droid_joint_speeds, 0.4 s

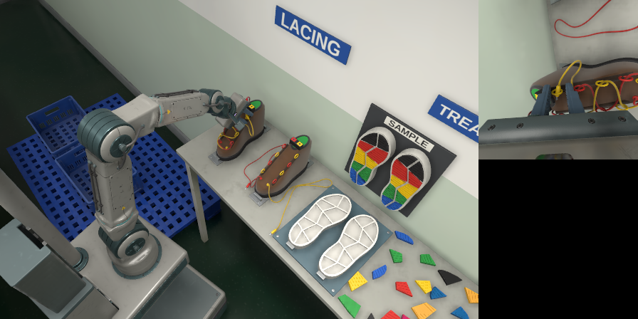R joints 9 6 6 113 -20 21 119, 606 -54 161, 65 -15 -75, -72 21 -67, 25. Torso joints 358. Camera -97 -545 1034, 49 36 -79, 59 -80 0

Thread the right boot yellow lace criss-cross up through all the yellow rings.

[-0.05, 0.03, 0.00, -0.03, -0.07, 0.03, 0.05, 1.00, 0.000]
